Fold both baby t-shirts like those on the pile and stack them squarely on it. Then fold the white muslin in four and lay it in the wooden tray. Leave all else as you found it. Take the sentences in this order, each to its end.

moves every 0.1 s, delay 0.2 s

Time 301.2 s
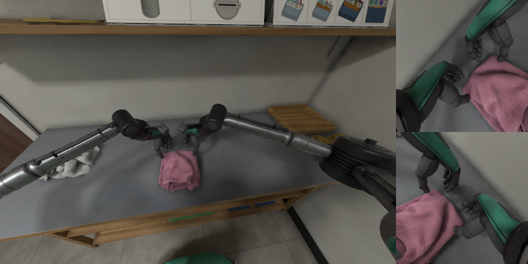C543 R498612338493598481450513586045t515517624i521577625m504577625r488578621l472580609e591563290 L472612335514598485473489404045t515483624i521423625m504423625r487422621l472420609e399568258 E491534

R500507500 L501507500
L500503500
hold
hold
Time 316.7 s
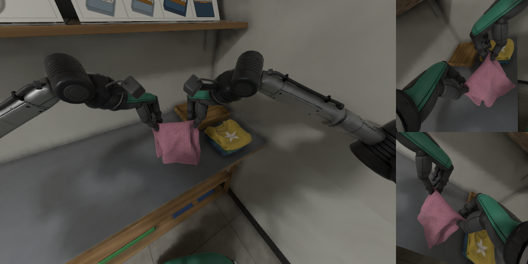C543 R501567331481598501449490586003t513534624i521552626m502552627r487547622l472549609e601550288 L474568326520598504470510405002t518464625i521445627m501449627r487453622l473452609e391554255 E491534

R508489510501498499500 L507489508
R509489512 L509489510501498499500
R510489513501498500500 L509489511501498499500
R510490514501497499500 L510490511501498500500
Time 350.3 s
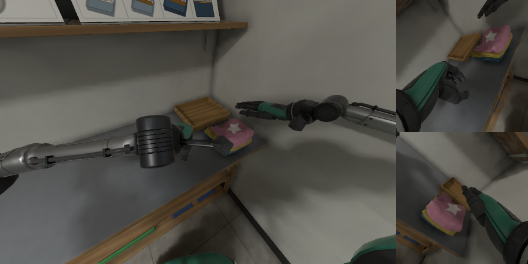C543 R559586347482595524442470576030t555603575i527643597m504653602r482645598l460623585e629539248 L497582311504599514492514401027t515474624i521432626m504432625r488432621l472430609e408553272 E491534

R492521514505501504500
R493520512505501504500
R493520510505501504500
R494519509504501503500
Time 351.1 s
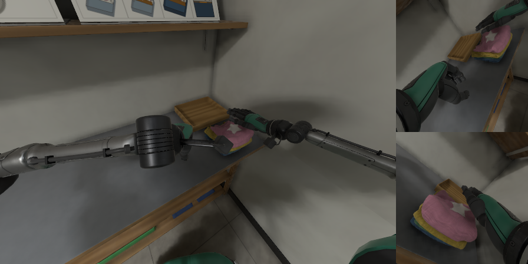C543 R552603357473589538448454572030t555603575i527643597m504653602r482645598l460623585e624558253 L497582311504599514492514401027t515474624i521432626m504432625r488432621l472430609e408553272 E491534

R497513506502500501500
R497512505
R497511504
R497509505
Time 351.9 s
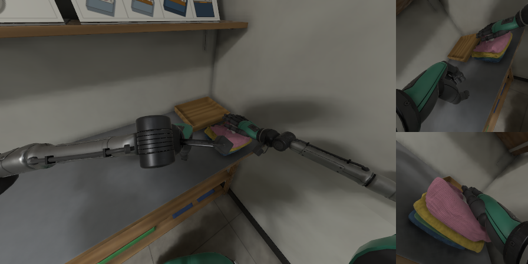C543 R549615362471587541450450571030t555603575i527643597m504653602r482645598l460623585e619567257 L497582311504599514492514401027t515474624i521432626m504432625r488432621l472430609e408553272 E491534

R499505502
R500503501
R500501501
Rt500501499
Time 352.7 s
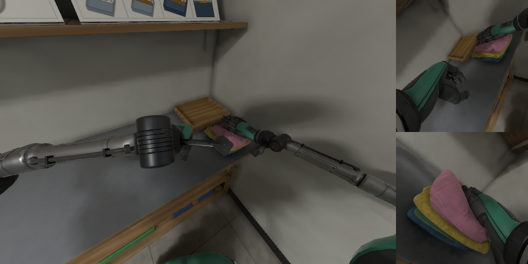C543 R549617363471587541450450571029t556604574i527643597m504653602r482645598l460623585e618569258 L497582311504599514492514401027t515474624i521432626m504432625r488432621l472430609e408553272 E491534

hold
Rt500500501
R500502500
R500504500
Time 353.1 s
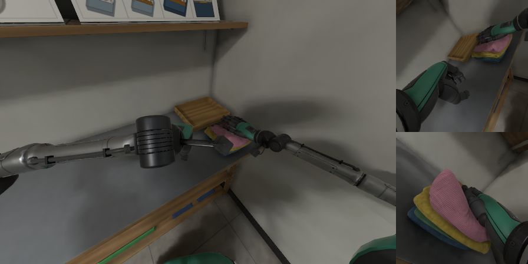C543 R549617363471587541450450571030t556604574i527643597m504653602r482645598l460623585e618569258 L497582311504599514492514401027t515474624i521432626m504432625r488432621l472430609e408553272 E491534

R500505500
R500505500
R499505500
R500505500
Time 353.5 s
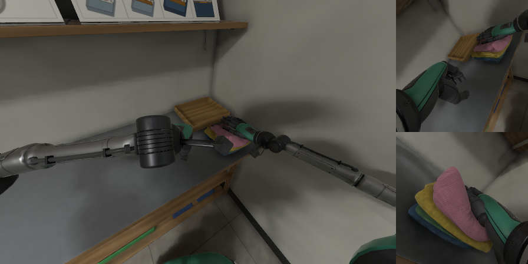C543 R549619363471587541450450571030t556604575i527643597m504653602r482645598l460623585e618569258 L497582311505599514492514401027t515474624i521432626m504432625r488432621l472430609e408553272 E491534

R500506500
R500505500
R500505500
R500505500
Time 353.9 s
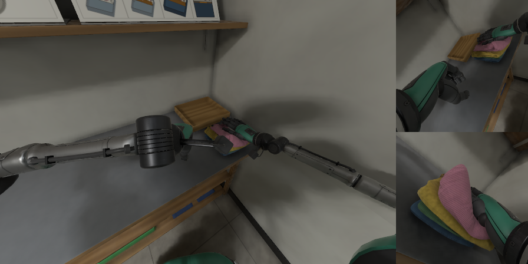C543 R549621364471587541450450571030t556604574i527643597m504653602r482645598l460623585e617570258 L497582311505599514492514401027t515474624i521432626m504432625r488432621l472430609e408553272 E491534

hold
R499504499
hold
hold
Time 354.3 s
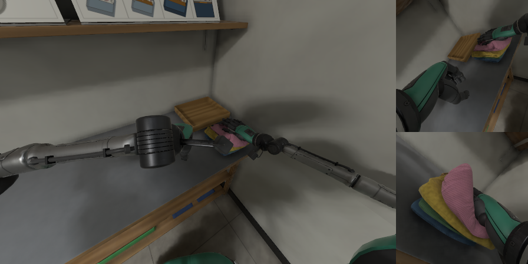C543 R549622364472587541450450571029t556604574i527643597m504653602r482645598l460623585e617570259 L497582311505599514492514401027t515474624i521432626m504432625r488432621l472430609e408554272 E491534

R500503500
Rr500500499
hold
R500500500
R500498500
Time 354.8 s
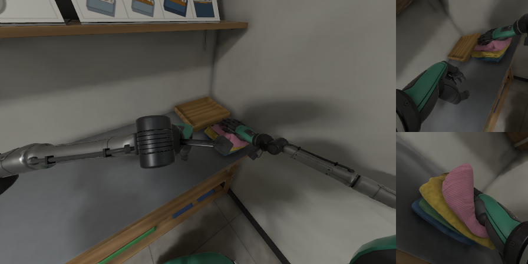C543 R549622364471587541450450571029t555604574i527643597m504653602r482645598l460623585e617570259 L497582311505599514492514401027t515474624i521432626m504432625r488432621l472430609e408554272 E491534

R500497500
R499493499r500500501
R499488499
R499483499
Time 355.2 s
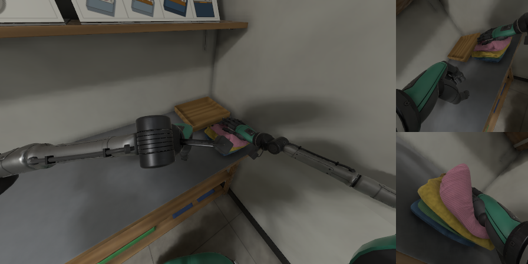C543 R549621364472587541450450571029t555604574i527643597m504653602r482645597l460623585e618569258 L497582311505599514492514401027t515474624i521432626m504432625r488432621l472430609e408553272 E491534

R499480498500500501500
R497479496
R493480493
R488482489
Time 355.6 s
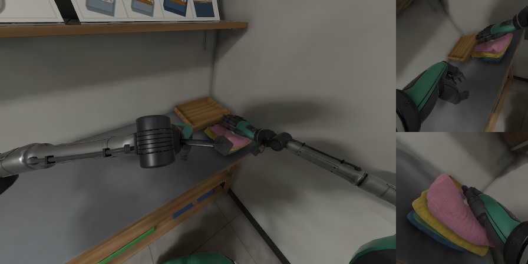C543 R548612363471587541450450571029t555604575i527643597m504653602r482645598l460623585e619567257 L497582311505599514492514401027t515474624i521432626m504432625r488432621l472430609e408553272 E491534

R484485487
R484495489
R486505491
R489512494
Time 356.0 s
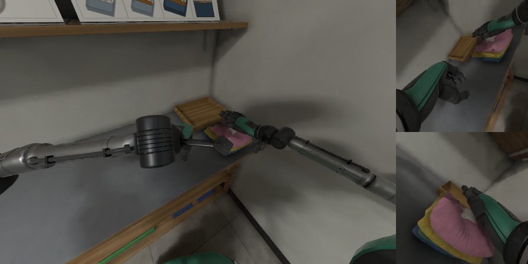C543 R543607358471587541450450571030t555604575i527643597m504653602r482645598l460623585e619570255 L497582311505599514492514401027t515474624i521432626m504432625r488432621l472430609e408553272 E491534

R491515496 L500500500
R494515498
R495513499
R495511499
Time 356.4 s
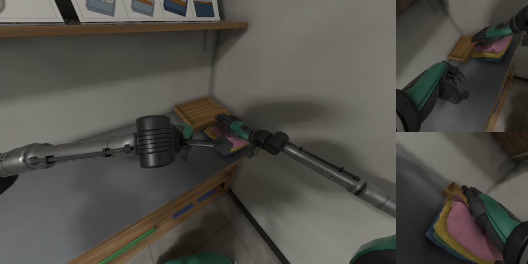C543 R538612356471587540450450571030t555604575i527643597m504653602r482645598l460623585e616575253 L497582311504599514492514401027t515474624i521432626m504432625r488432621l472430609e408553272 E491534

R496511500
R497509502
R497507502
R499505501
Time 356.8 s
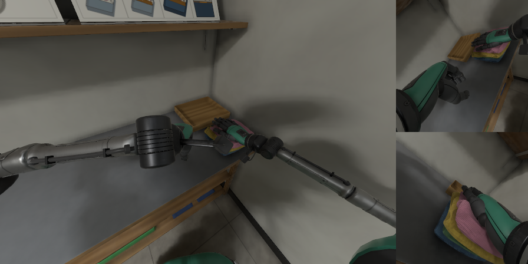C543 R537617356471587540450450571030t555604575i527643597m504653602r482645598l460623585e614578254 L497582311504599514492514401027t515474624i521432626m504432625r488432621l472430609e408554272 E491534

R500504501
hold
R499500500
hold
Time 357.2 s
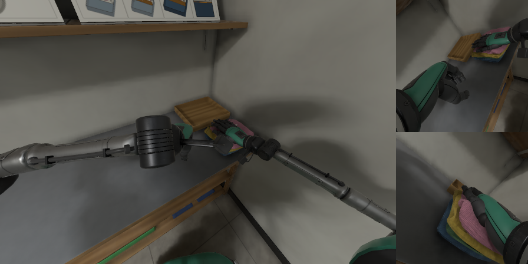C543 R536619357471587540450450571030t555604575i527643597m504653602r482645598l460623585e613579254 L497582311504599514492514401027t515474624i521432626m504432625r488432621l472430609e408554272 E491534

hold
Rt500500499
R500501500
R500503500
R500504500t501500500
R500504500
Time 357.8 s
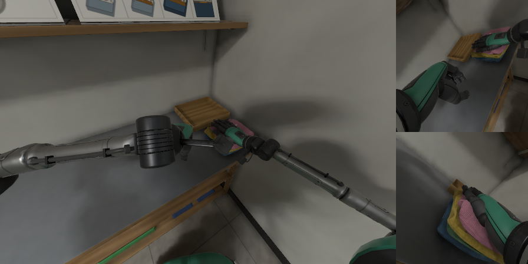C543 R536619357471587540450450571029t555604574i527643597m504653602r482645598l460623585e613580254 L497582311504599514492514401027t515474624i521432626m504432625r488432621l472430609e408554272 E491534

R500505500
R500505500
R500505501
R500505501
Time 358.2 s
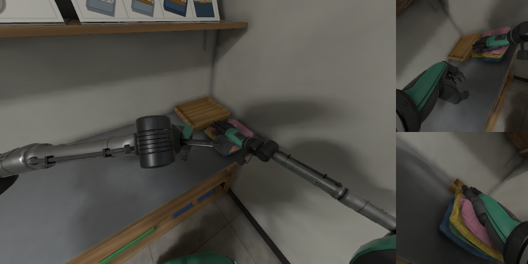C543 R536621357471587540450450571029t556604574i527643597m504653602r482645598l460623585e613580254 L497582311505599514492514401027t515474624i521432626m504432625r488432621l472430609e408554272 E491534

R500504500t499500501
R501504500
R501504500
R501505501t501499501
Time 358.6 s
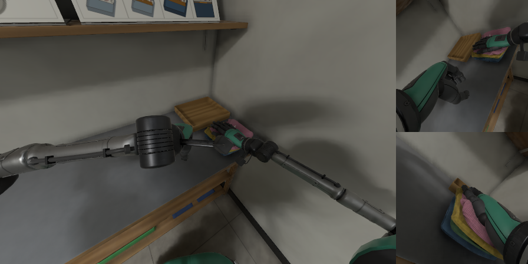C543 R536622357471587540450450571029t556604574i527643597m504653602r482645598l460623585e612580254 L497582311505599514492514401027t515474624i521432626m504432625r488432621l472430609e408554272 E491534

hold
R500504500t501499500
hold
Rt499500500
hold
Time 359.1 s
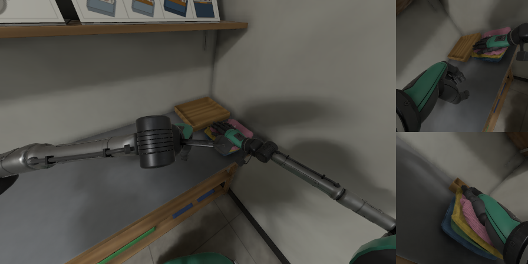C543 R536622357471587540450450571030t556604575i527644597m504653602r482645598l460623585e612581254 L497582311505599514492514401027t515474624i521432626m504432625r488432621l472430609e408554272 E491534

hold
Rl500500501
R500500500500500500500t501500500
R500499500
R500499500502500500500
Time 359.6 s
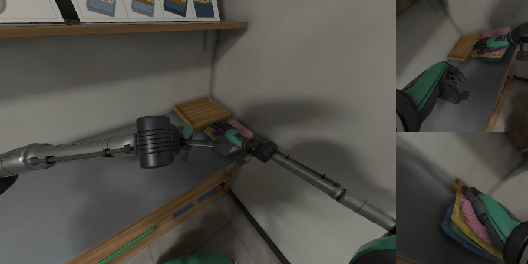C543 R536622357471587540450451571030t555604575i527644597m504653602r482645598l460623585e612580254 L497582311505599514492514401027t515474624i521432626m504432625r488432621l472430609e408554272 E491534

R501496500l500501499
R501490500
R501485500
R501481499l500501499
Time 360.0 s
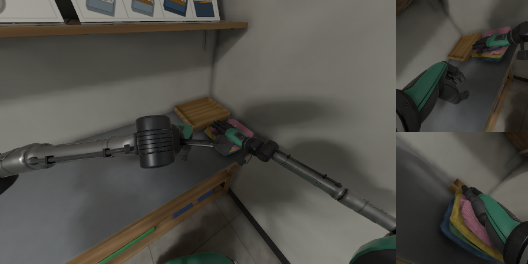C543 R536619357471587541450450571030t556604575i527644597m504653602r482645598l460624585e613580254 L497582311505599514492514401027t515474624i521432626m504432625r488432621l472430609e408553272 E491534

R502479498
R503478497500500499500
R507478496499500498500
R512476494498500498500
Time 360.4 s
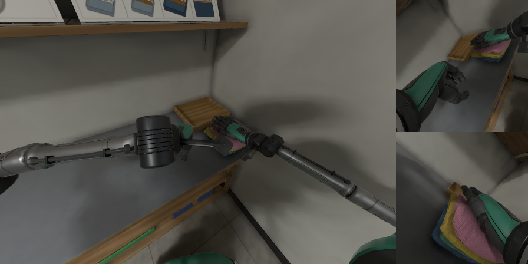C543 R537611356471587541450450571030t556604575i527644597m504653602r482645598l460624584e615576254 L497582311505599514492514401027t515474624i521432626m504432625r488432621l472430609e408553272 E491534

R516477492496500498500
R519479491495500497500
R519480491496500497500
R517482490496500497500
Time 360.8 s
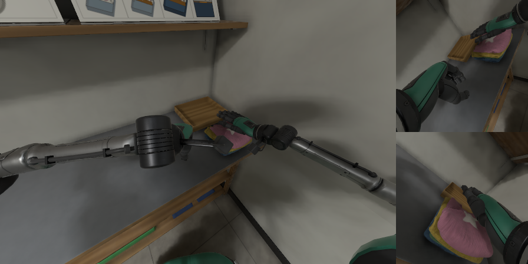C543 R543601353475589537448455573030t556604575i527644597m504653602r482645598l460624584e622565253 L497582311505599514492514401027t515474624i521432626m504432625r488432621l472430609e408553272 E491534

R515485490496500497500
R515487491496500497500
R514488492496499498500
R514488492496500498500
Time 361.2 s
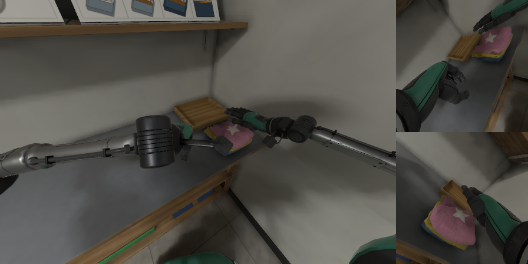C543 R551595349479592532447462575030t556604575i527644597m504653602r482645598l460624584e627551250 L497582311505599514492514401027t515474624i521432626m504432625r488432621l472430609e408554272 E491534

R513489491496500497500
R513491490496500497500
R512493492497500498500
R510495493497500498500
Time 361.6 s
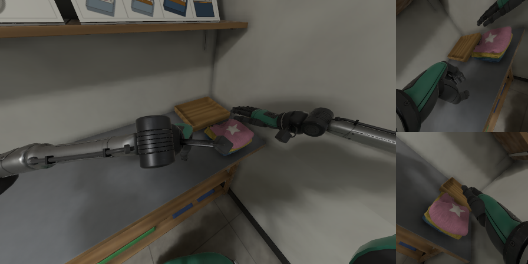C543 R556590345482595527445468577030t556604575i527644597m504653602r482645598l460624584e629537247 L497582311505599514492514401027t515474624i521432626m504432625r488432621l472430609e408554272 E491534

R507496495
R504498496498500499500
R502499498
hold
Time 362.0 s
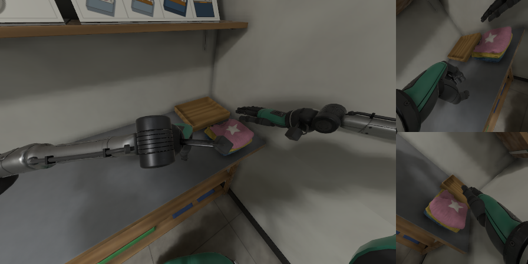C543 R560588342484596524445472578030t556604575i527644597m504653602r482645598l460624584e629529246 L497582311504599514492514401027t515474624i521432626m504432625r488432621l472430609e408553272 E491534

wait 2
Rt502499501i499499502
Rt517484509i498492509m500495505r500498502
Rt521456528i496481518m500483514r502490509l501497504
Rt503427543i496473521m500467520r503482515l505493508
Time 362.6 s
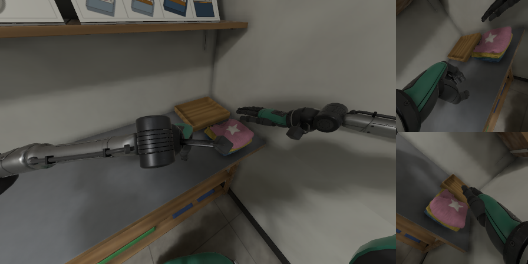C543 R560588342484596523445472578031t560601576i526642599m504652603r482645598l460624584e629528246 L497582311504599514492514401027t515474624i521432626m504432625r488432621l472430609e408553272 E491534

Rt462409542i496474517m500466517r504470519l509486514
Rt441422525i498482510m500470510r503479512l510486513
Rt451453507i499488505r502484508
Rt474478497r501490504
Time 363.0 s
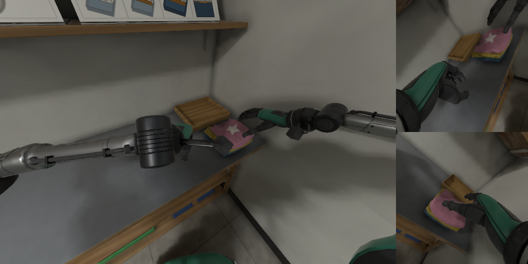C543 R560588342484596523445472578080t555522623i522615620m504619623r486621616l467615594e629529246 L497582311504599514492514401027t515474624i521432626m504432625r488432621l472430609e408554272 E491534

Rt490492498l502496503
Ri500499501
B499502501
B498505502
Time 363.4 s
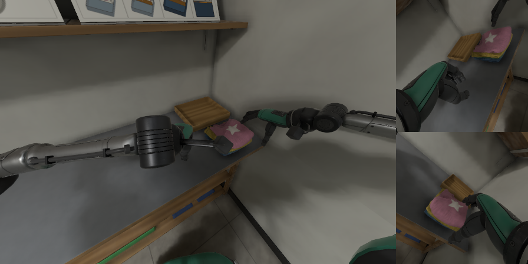C543 R560588342484596523445472578096t516489623i521606624m504607626r487608621l472604602e629529246 L497582311504599514492514401027t515474624i521432626m504432625r488432621l472430609e408554272 E491534

B497511504
B495516506
B492521509
B490526511
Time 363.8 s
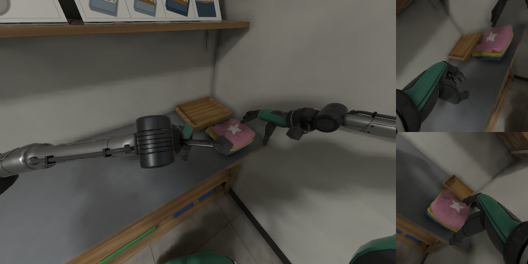C543 R560589342484596523445472578096t515488623i521606624m504607626r487607622l472605602e627528245 L497582311504599513492514401027t515474624i521432626m504432625r488432621l472430609e406553271 E491534

B489531513
B488535514
B487538516
B485542517
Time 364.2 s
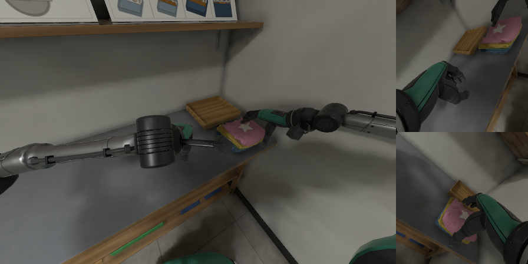C543 R560588342484596523445472578096t515488623i521606624m504607626r487607622l472605602e626529245 L497582311504599514492514401027t515474624i521432626m504432625r488432621l472430609e405554271 E491534

B483546519
B482549520
B482551521
B481553522
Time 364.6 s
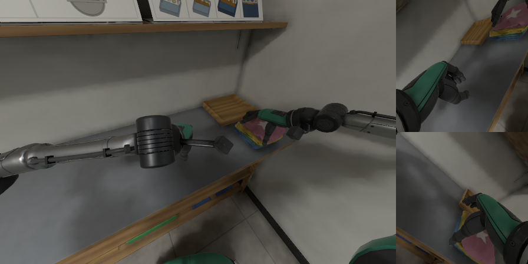C543 R560588342484596523445472578096t515488623i521606624m504607626r487607622l472605602e626528245 L497582311504599513492514401027t515474624i521432626m504432625r488432621l472430609e404553270 E491534

Rt500499500 B480555523
B479556523
B479556523
B479557524
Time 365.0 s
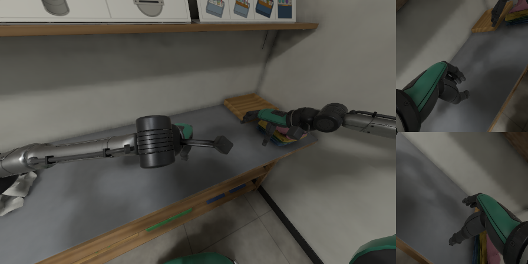C543 R560588342484596523445472578096t515488623i521606624m504607626r487607622l472605602e626529245 L497582311504599513492514401027t515474624i521432626m504432625r488432621l472430609e404553269 E491534

B479557524
B479556523
B480555522
B481554522
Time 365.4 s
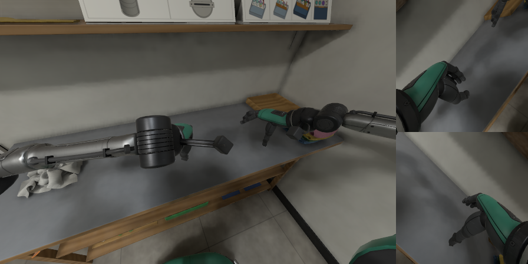C543 R560588342484596523445472578096t515488623i521606624m504607626r487607622l472605602e626529245 L497582311505599514492514401027t515474624i521432626m504432625r488432621l472430609e405553270 E491534

B481552522
B482549521
B484546519
B485543517
